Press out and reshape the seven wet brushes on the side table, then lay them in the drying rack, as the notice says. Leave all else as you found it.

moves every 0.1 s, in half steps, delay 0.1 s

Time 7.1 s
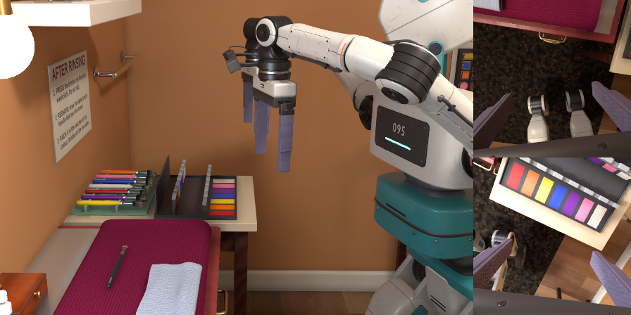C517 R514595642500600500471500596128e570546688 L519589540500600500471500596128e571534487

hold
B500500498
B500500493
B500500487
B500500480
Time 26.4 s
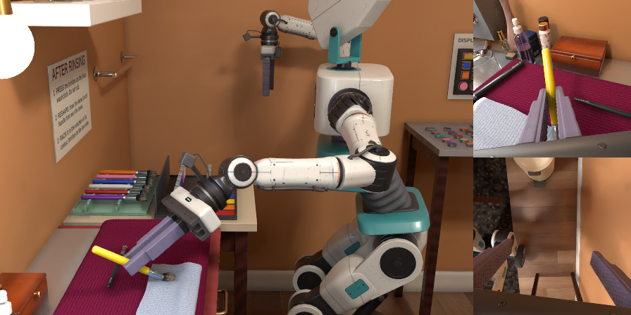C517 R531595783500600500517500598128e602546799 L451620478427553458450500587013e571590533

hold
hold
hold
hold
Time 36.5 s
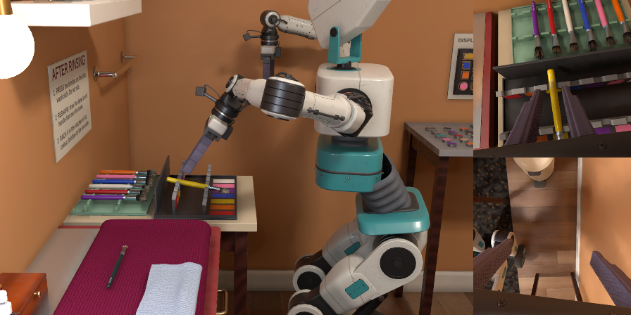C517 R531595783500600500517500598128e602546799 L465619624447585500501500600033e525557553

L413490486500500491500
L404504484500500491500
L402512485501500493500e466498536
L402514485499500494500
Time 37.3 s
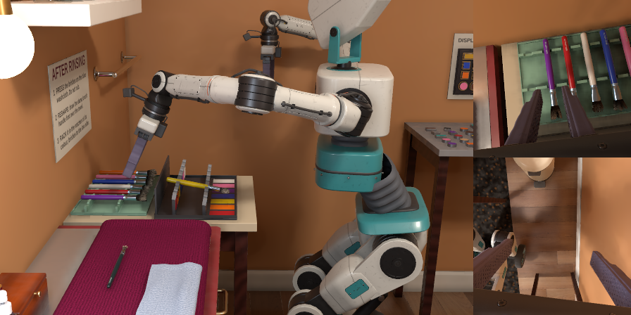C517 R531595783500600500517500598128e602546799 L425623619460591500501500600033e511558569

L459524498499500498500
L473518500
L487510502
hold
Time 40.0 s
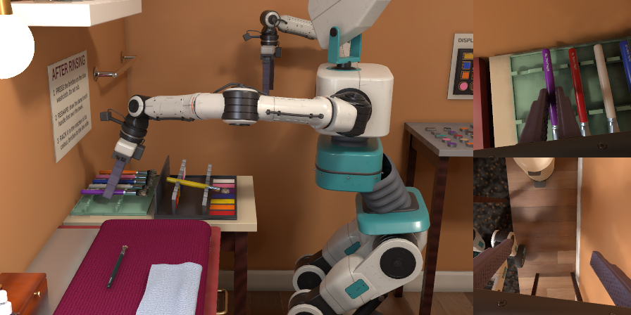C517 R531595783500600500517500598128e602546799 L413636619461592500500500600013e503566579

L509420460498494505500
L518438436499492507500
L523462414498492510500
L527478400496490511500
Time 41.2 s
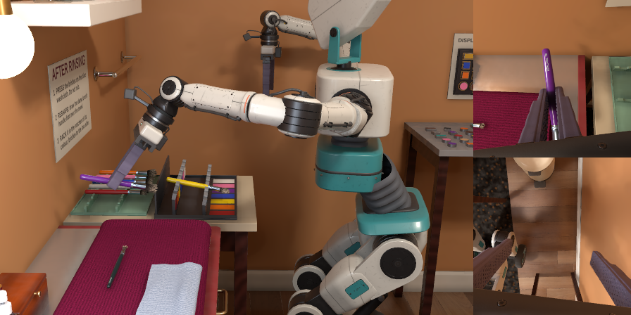C517 R531595783500600500517500598128e602546799 L428612564442580485480504598013e535566543

L528486397497488512500
L530486397495488513500
L530486397494490512500
L528486397496490511500
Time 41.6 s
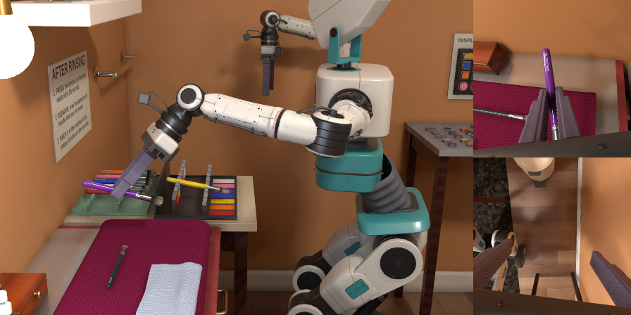C517 R531595783500600500517500598128e602546799 L435609541436573478471504596013e549574536

L529486395497488512500
L529486395495488513500
L530486397495488513500e539532494
L530486397497488512500e532532498
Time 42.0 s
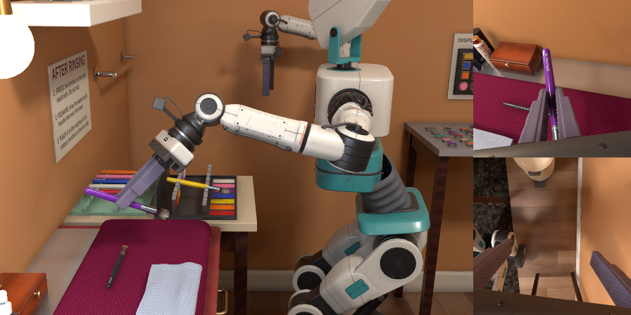C517 R531595783500600500517500598128e602546799 L441606518431567471463503593013e560580533

L530486397497490512500e530528499
L529486399495490513500e526518499
L527488405495488513500e520516499
L524492417496490511500e513514500
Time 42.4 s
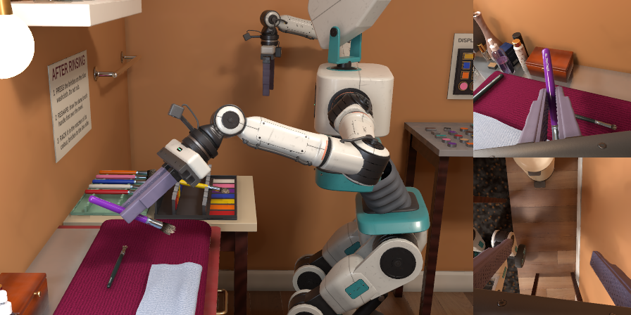C517 R531595783500600500517500598128e602546799 L448603495428559464456501590013e567586533

L519508438497494508500e513510500
L513526458498494505500e509512500
L505544478
L501554493
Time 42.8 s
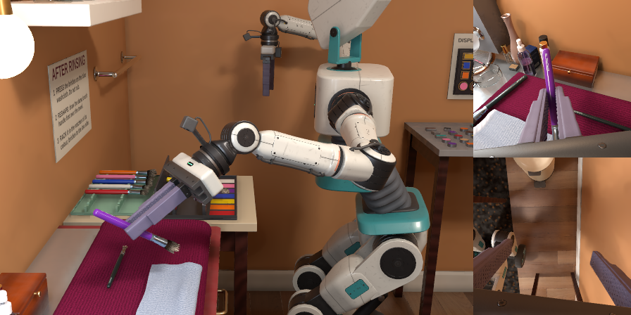C517 R531595783500600500517500598128e602546799 L452605480427554458451500587013e570589533

L497550499
L495540498
L495534498
L495526498
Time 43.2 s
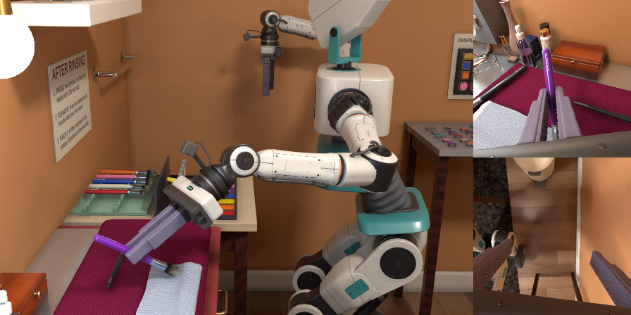C517 R531595783500600500517500598128e602546799 L452616479427553458450500587013e571590533

L497514499
hold
hold
hold
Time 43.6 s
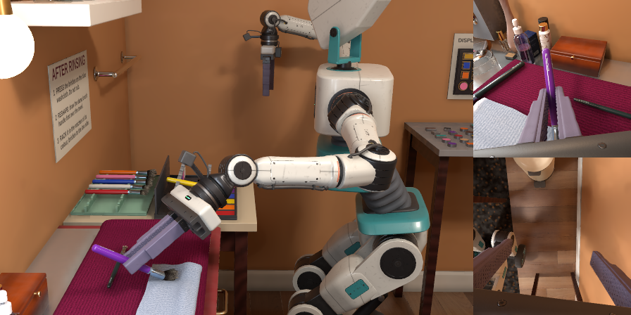C517 R531595783500600500517500598128e602546799 L451619478427553458450500587013e571589533

hold
hold
hold
hold
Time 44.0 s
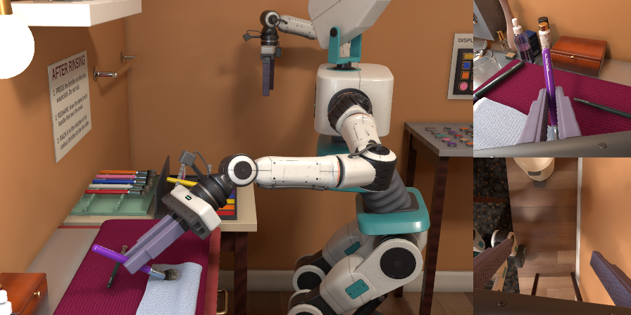C517 R531595783500600500517500598128e602546799 L451619479427554458450500587013e571589533

hold
hold
hold
hold
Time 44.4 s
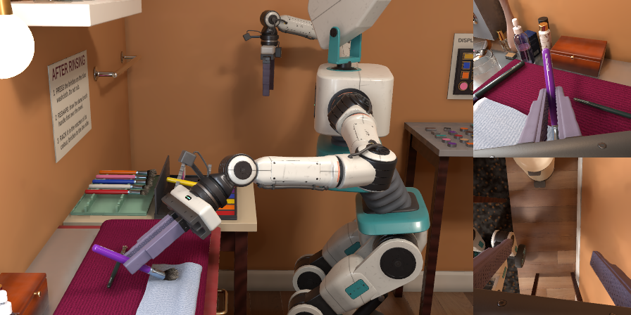C517 R531595783500600500517500598128e602546799 L451619479427554458450500587013e571589533

hold
hold
hold
hold
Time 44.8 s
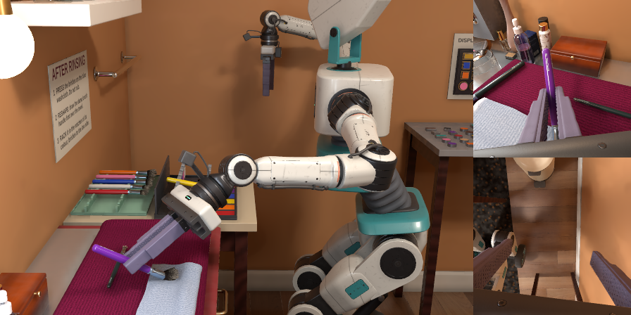C517 R531595783500600500517500598128e602546799 L451619479427554458450500587013e571589533

hold
hold
hold
hold
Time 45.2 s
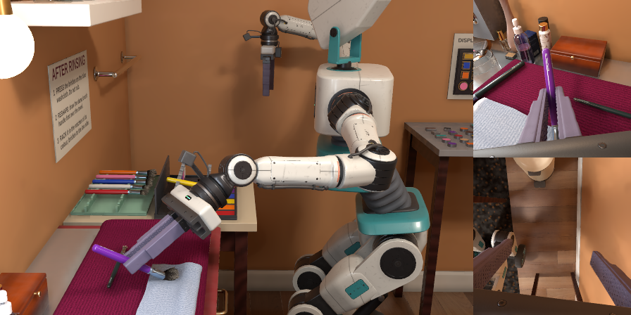C517 R531595783500600500517500598128e602546799 L451619479427554458450500587013e571589533

hold
hold
hold
hold
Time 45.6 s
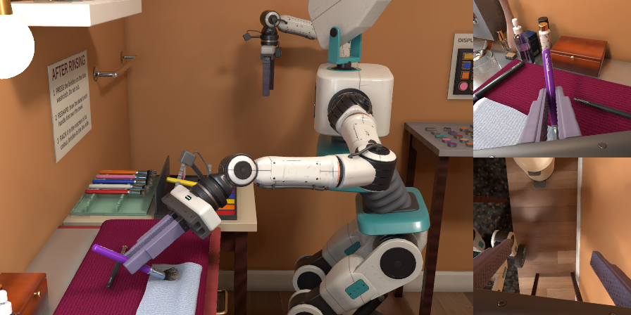C517 R531595783500600500517500598128e602546799 L451619479427554458450500587013e571589533

hold
hold
hold
hold
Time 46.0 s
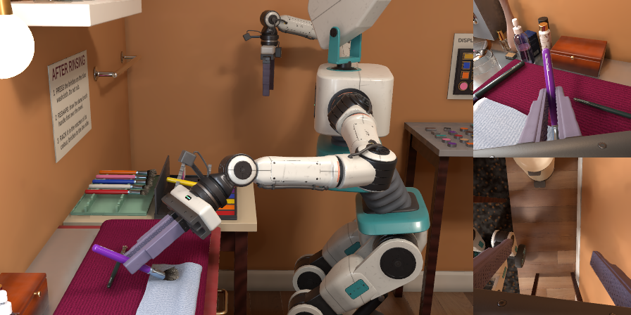C517 R531595783500600500517500598128e602546799 L451619479427554458450500587013e571589533

hold
hold
hold
hold
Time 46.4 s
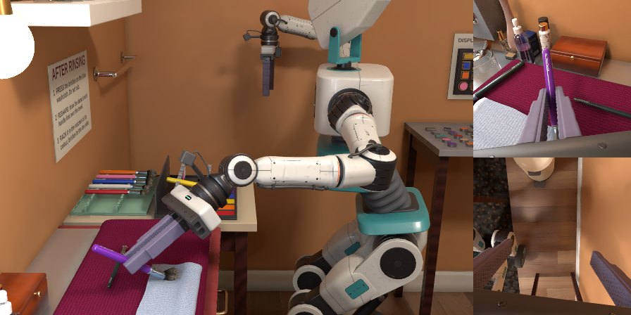C517 R531595783500600500517500598128e602546799 L451619479427554458450500587013e571589533

hold
L500478500
L500456500e494502501
L501448506500502500500
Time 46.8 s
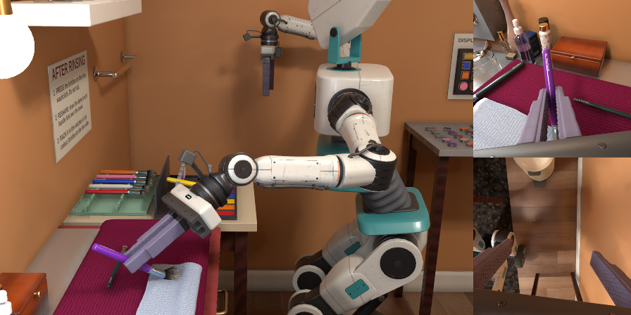C517 R531595783500600500517500598128e602546799 L451617478427553458450500587013e571589533

L503450516498504501500
L507470541498510501500
L511490568500516500500
L515502591500520500500e536530505
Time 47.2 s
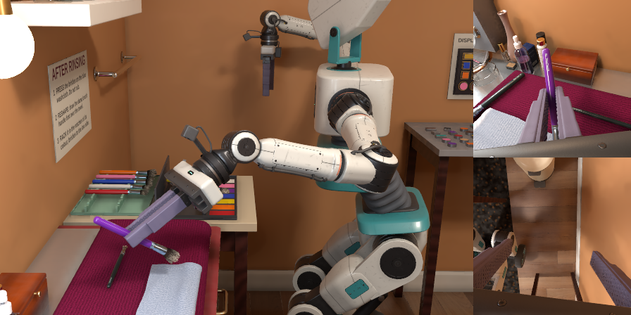C517 R531595783500600500517500598128e602546799 L452607483425553461454500589013e572590533

L516506606500524500500e535534508
L516508612502526499500e537528509
L518508611502528499500e536524509
L518508611502528499500e531522509
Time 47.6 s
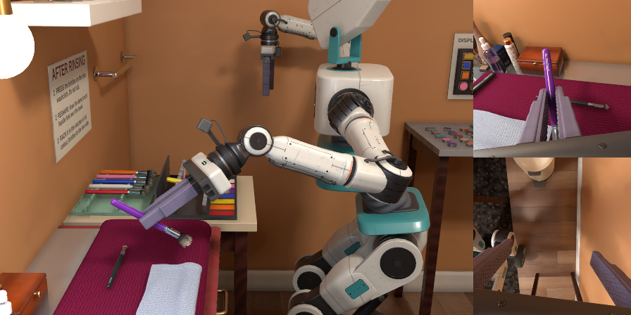C517 R531594783500600500517500598128e602546799 L456608505420553473469501595013e580597534

L518508611502528499500e529518508
L517510609502526499500e524516508
L516510601502524499500e519510507
L509518582502520499500e513508505
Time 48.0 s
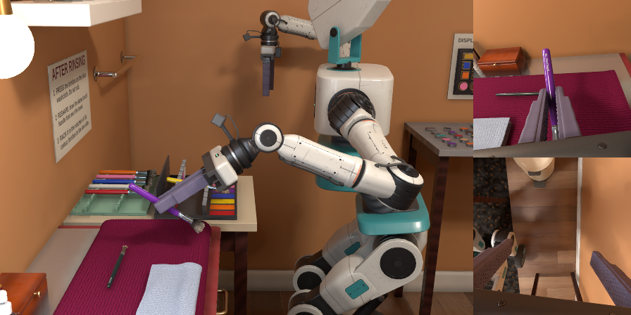C517 R531595783500600500517500598128e602546799 L460610530416553490488501599013e587601536

L500528560502514499500
L485540534501508502500
L475550512e497478493
L465540501500502500500e484460485
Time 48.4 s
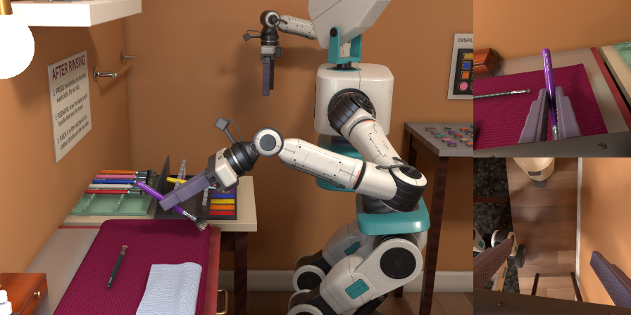C517 R531595783500600500517500598128e602546799 L459616543415553499499500600013e588602537

L457524503e465458483
L445510502
L437504499
L436500500
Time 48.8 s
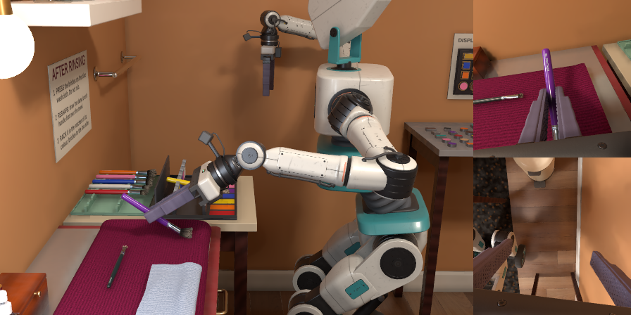C517 R531595783500600500517500598128e602546799 L450622544415553500500500600013e581593534

L436498500
L435498498
L436500500
L436500500
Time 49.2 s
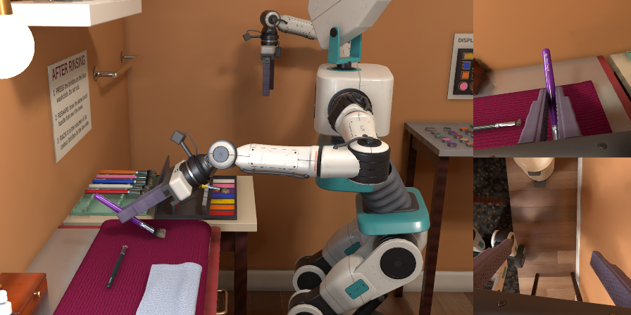C517 R531595783500600500517500598128e602546799 L435622544416553500500500600013e566585533

L437498499
L447492501
L458484500
L473466500
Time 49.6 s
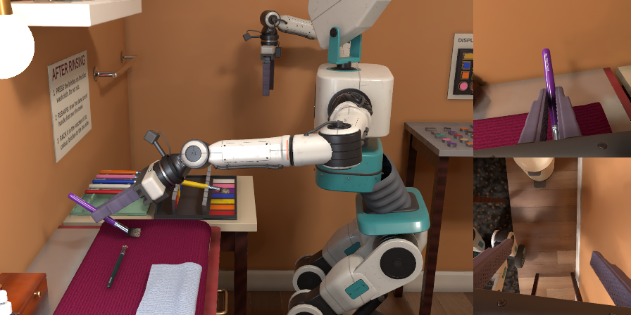C517 R531595783500600500517500598128e602546799 L421622544416554500500500600013e553578535

L484450499
L490454498
L494468501
L496484502
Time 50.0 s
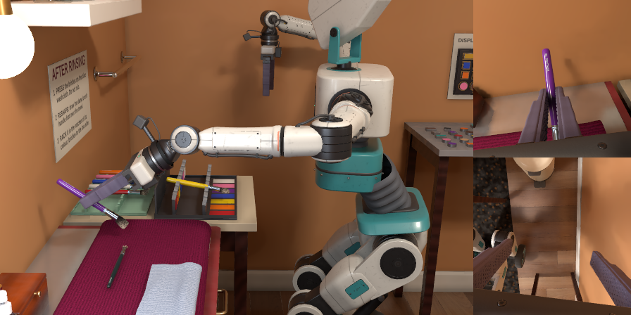C517 R531595783500600500517500598128e602546799 L417613544415553500500500600013e549575536

hold
hold
hold
hold
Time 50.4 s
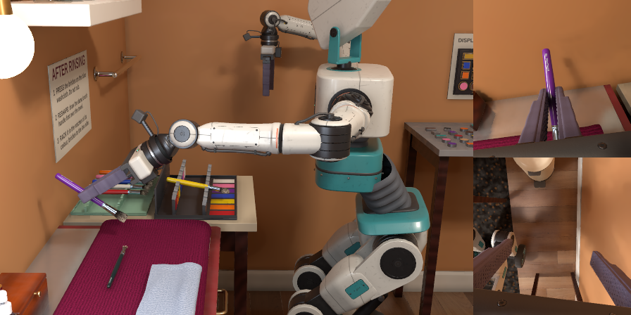C517 R531595783500600500517500598128e602546799 L416611544415553500500500600013e548575536

hold
L510498520501500497500
L521494543500500496500
L533490568500500491500
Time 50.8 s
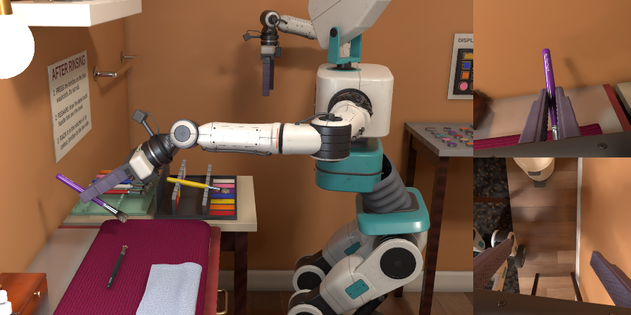C517 R531595783500600500517500598128e602546799 L417611546416554500500500600013e549575536

L542488586500500487500
L545488594500500487500
L547490597500502487500
L547490597500502487500
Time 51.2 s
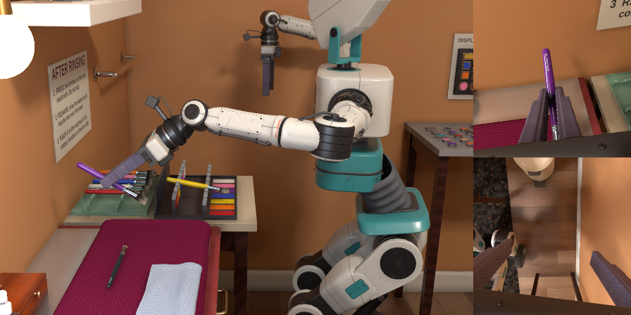C517 R531595783500600500517500598128e602546799 L426608563420560500500500600013e549575536

L548492599500500487500e475472512
L548496599500500487500
L547498597500502487500
L547504597499502485500
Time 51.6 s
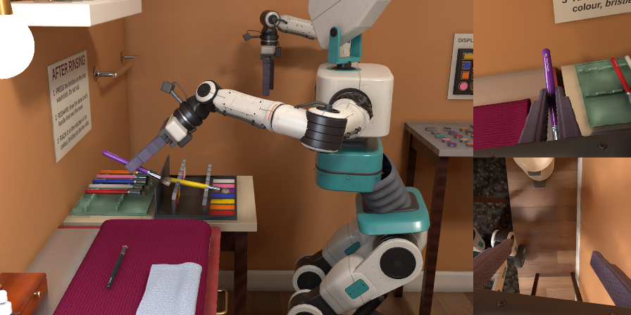C517 R531595783500600500517500598128e602546799 L436606585426567500500500600013e544570538

L548506599499500485500
L548508599500500487500e451456537
L549510596500502487500e452454543
L548510595500502487500e450458549
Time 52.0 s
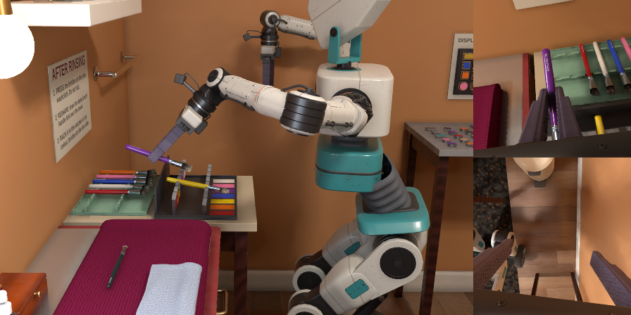C517 R531595783500600500517500598128e602546799 L447608607434575500500500600013e534561545

L547512597502500486500e447460557
L547514597502500486500e446462564
L549516596500502487500e449464569
L547522588499502489500e455472568
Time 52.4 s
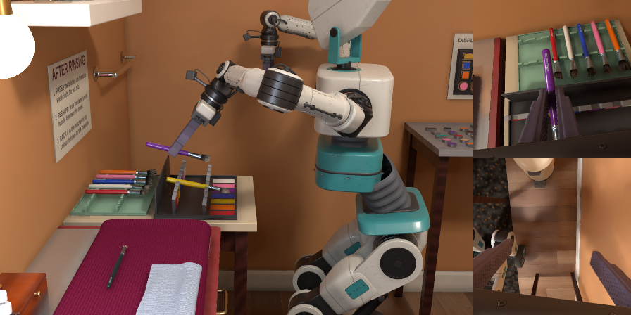C517 R531594783500600501517500598128e602546799 L458610628442581500500500600013e522552558

L545530578501500493500e460484564
L538542555e470496543
L530548530501502502500
L520542513502502504500
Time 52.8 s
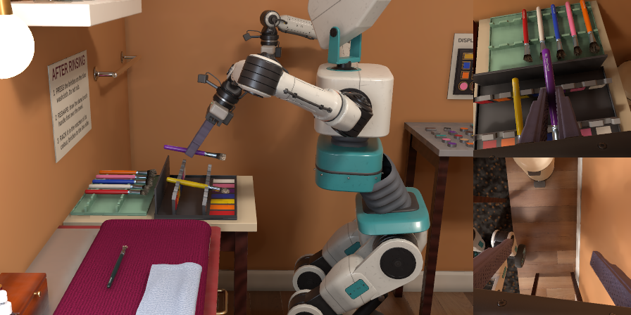C517 R531595783500600500517500598128e602546799 L467617645446584500500500600013e513548572

L511530504
L504516500501500502500
hold
hold
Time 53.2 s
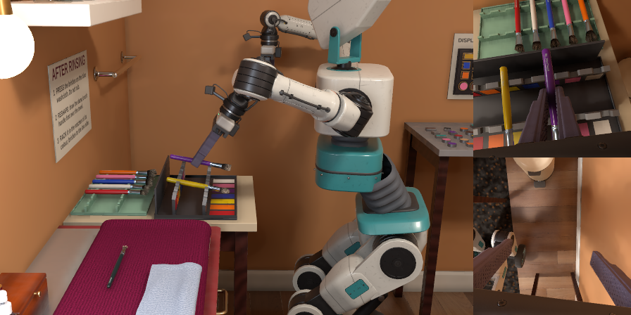C517 R531595783500600500517500598128e602546799 L470624647445583501501500600013e511550573

hold
L500516500
L502532499
L502536499
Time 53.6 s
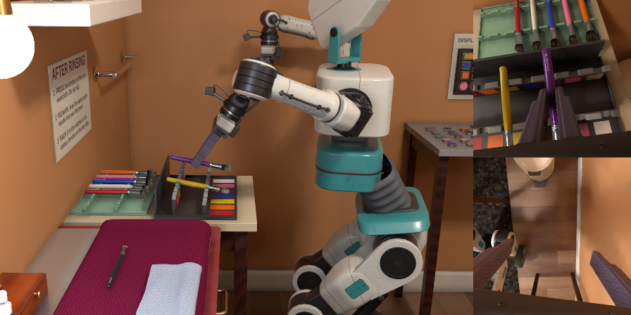C517 R531595783500600500517500598128e602546799 L470625647444583500500500600013e510551574

L501530502
L500524500
L500520500500500500520
L500512500
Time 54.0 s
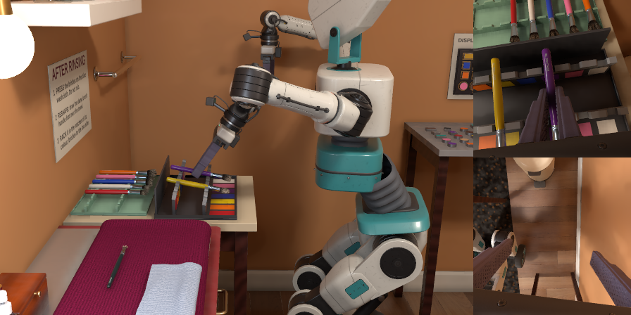C517 R531595783500600500517500598128e602546799 L470632647444583500500500600013e508554575

L500504500
hold
hold
hold
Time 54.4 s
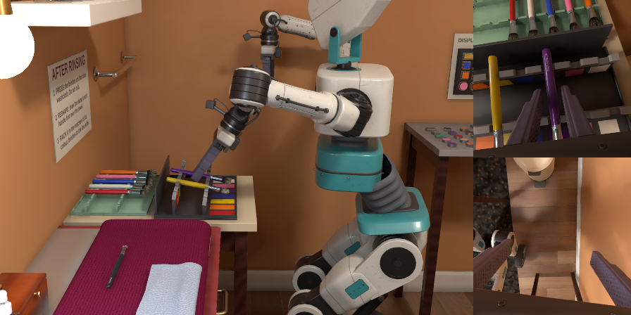C517 R531595783500600500517500598128e602546799 L471634647444583501501500600033e508555575

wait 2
L496478500499500498500
L491452500
L483434497500500496500
L471428492500500496500
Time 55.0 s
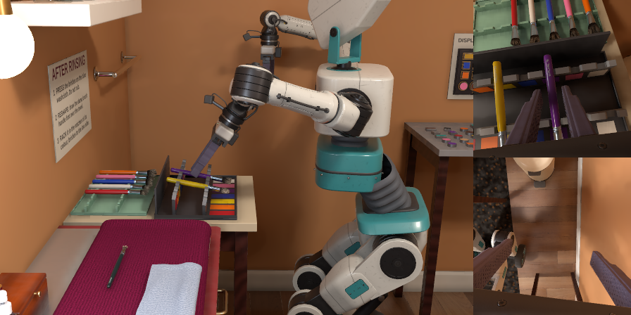C517 R531595783500600500517500598128e602546799 L470629647445583500501500600033e509553574

L451446481499500494500e517482485
L431472473500500491500e511496486
L416492465500500491500
L408504458498500492500
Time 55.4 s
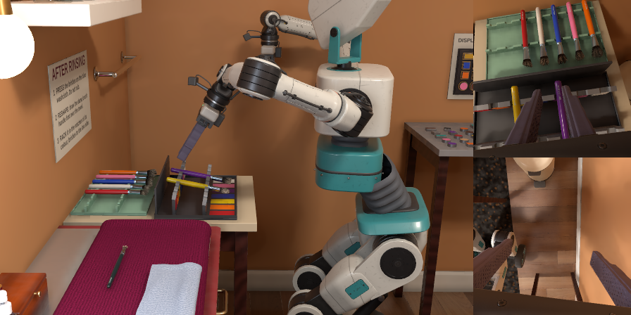C517 R531595783500600500517500598128e602546799 L459617643449586500501500600033e513549571

L403510456499500494500
L403514460501500493500
L406522467501500493500
L410528475499500494500
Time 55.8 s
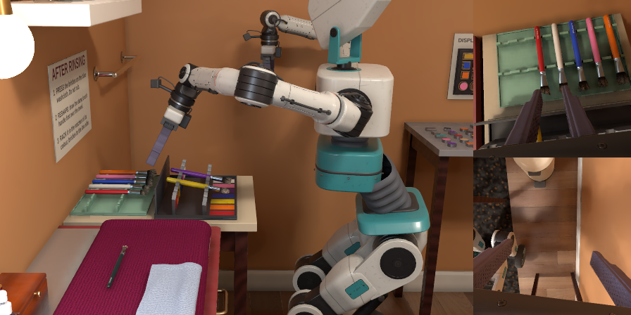C517 R531594783500600500517500598128e602546799 L438619634456590501501500600033e510554571

L421532485497500495500
L437532495498500496500
L456526501
L472518502500500500500
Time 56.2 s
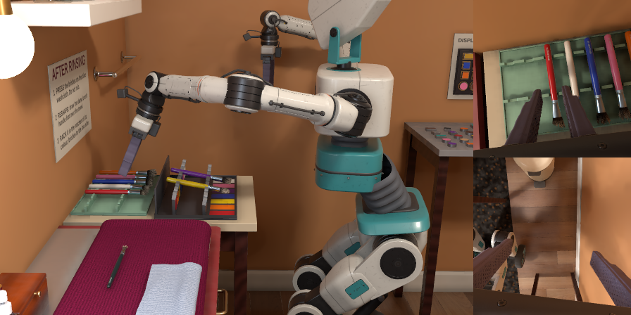C517 R531595783500600500517500598128e602546799 L421625630461592500501500600033e504560580

L486510502
hold
hold
hold
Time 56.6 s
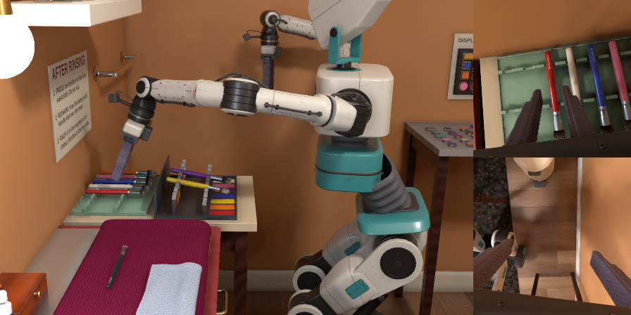C517 R531595783500600500517500598128e602546799 L417628630461592500501500600033e502562583

L496522502
L492542502
L488550499
L485546501e494516512
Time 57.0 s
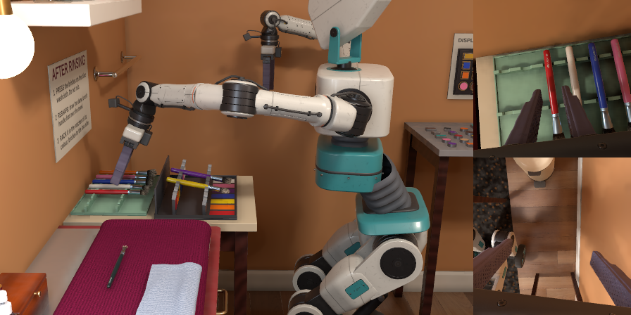C517 R531595783500600500517500598128e602546799 L416633630461592500501500600033e501564584

L487540500
L488528499
L494514501
hold
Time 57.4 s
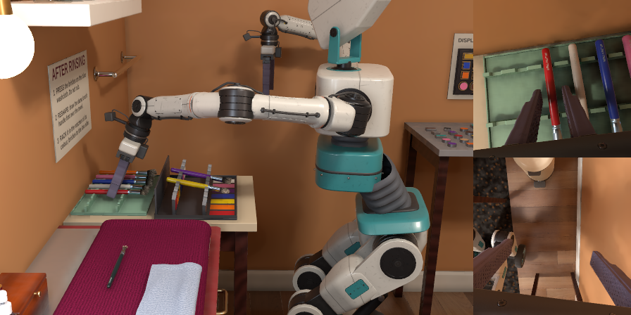C517 R531595783500600500517500598128e602546799 L413641630461592500501500600033e500568587

hold
L500500500500500500467
hold
hold
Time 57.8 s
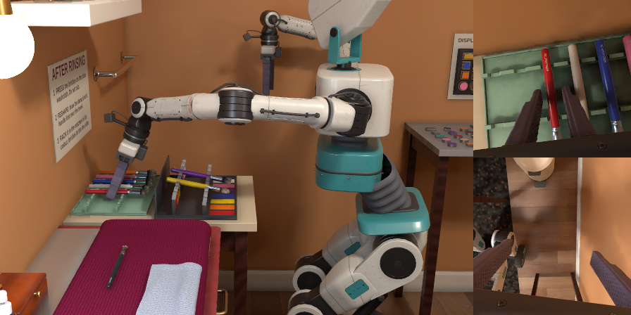C517 R531595783500600500517500598128e602546799 L413642630461592500501500600031e500568587

hold
hold
hold
hold
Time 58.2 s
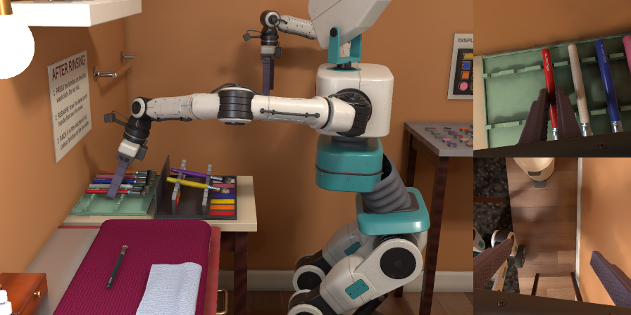C517 R531595783500600500517500598128e602546799 L413642630461592500501500600013e500568587

hold
L500478500
L501452497
L501424493501498502500
L506412484
